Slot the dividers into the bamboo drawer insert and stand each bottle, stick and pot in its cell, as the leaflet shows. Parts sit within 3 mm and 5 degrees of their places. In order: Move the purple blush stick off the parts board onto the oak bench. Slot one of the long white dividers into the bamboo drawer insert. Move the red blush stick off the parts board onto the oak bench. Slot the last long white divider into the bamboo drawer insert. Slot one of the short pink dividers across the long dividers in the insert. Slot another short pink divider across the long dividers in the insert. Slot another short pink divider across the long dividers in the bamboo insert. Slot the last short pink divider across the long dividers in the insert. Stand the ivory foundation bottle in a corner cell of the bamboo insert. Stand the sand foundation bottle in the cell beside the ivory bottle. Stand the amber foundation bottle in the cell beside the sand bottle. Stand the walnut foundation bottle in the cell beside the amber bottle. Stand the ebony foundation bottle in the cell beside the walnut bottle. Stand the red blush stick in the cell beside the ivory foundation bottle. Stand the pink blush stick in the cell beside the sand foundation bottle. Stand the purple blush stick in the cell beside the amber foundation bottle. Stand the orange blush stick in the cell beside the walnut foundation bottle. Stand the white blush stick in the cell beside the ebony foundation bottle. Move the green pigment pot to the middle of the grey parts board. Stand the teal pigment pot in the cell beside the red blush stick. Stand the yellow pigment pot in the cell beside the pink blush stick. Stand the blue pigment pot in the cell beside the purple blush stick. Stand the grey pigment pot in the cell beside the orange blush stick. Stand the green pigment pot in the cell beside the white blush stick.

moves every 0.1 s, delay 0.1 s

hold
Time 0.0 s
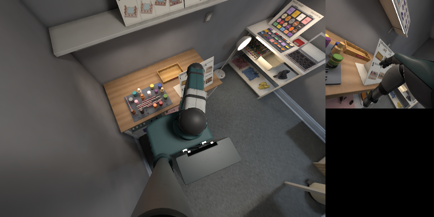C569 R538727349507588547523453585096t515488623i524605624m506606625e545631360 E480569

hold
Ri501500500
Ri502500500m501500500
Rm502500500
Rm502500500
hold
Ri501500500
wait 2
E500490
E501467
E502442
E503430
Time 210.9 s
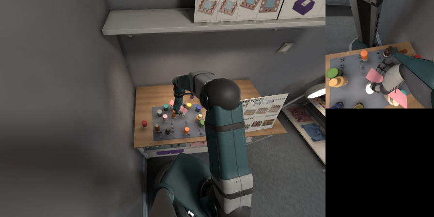C558 R534669354552584517440550437031t516523624i524569625m506569625e536559297 E535558

R504500512512528498500
R504500512512528499500
R505500511511528499500
R505500511511528500500
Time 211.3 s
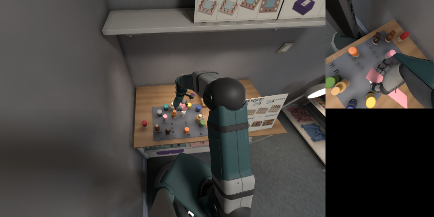C558 R536670359560580507423560477031t516523624i524569625m506569625e538558296 E535558

R505499512511528501500
R505499512511528502500
R505499512511528503500
R506499512511529504500
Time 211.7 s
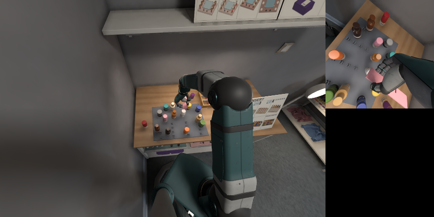C558 R538670364558581494421558521031t516523624i524569625m506569625e541556295 E535558

R506499511510528505500
R506499511510528506500
R506500511510528507500
R506499511511528508500t500513498i499494499m500493498
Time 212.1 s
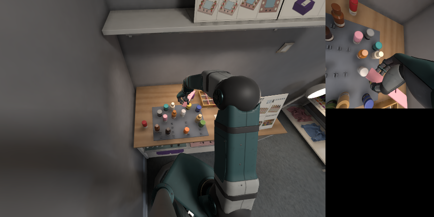C558 R540669368546587484435546561031t516523624i524569625m506569625e544555294 E535558

R507499511511527509500
R507499510510527509500
R507499510510527511500
R508499510510526511500
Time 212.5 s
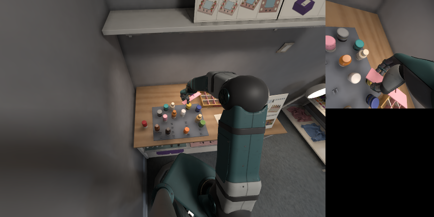C558 R542669373526595482462527588031t515522624i524569625m506569625e546553292 E535558

R508501509511526512500
R507506509511525513500
R506522508509520511500
R505538506506515509500
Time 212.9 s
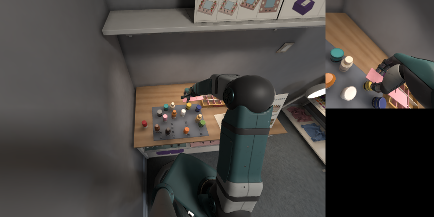C558 R544672378503600492495508600031t515522624i524569625m506569625e549553292 E535558

R503536503504508505500
R502524500
R501512499
R501506499
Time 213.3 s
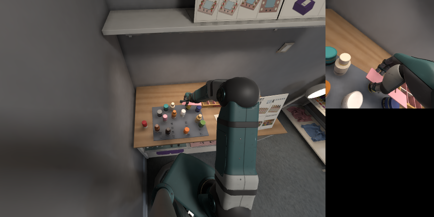C558 R545685379496600497505504600031t515522624i524569625m506569625e550560299 E535558

R500502500
hold
hold
hold
R500507500
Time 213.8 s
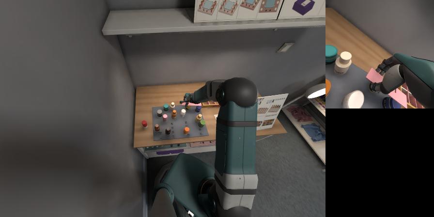C558 R545686379496600497505503600031t515522624i524569625m506569625e550561300 E535558

R500514500
R500515500
R500512500
R500509500
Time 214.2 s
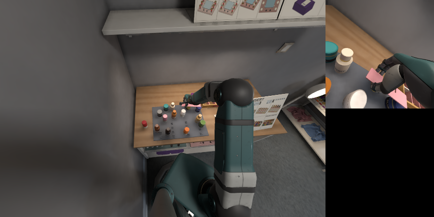C558 R545690379496600497505504600031t515522624i524569625m506569625e550564302 E535558

R500506500
hold
hold
hold
